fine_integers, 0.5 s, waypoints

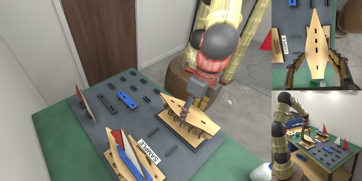R 423 311 918, 0 -2 -100, -99 -11 0, 88. Base. Camera 765 501 1361, -36 -63 -69, -85 52 -4
42342,31066,91776,23329,-20809,182,8816,0,0,0

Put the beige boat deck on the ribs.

42323,31089,91793,23338,-20814,179,10132,-4,9,-1
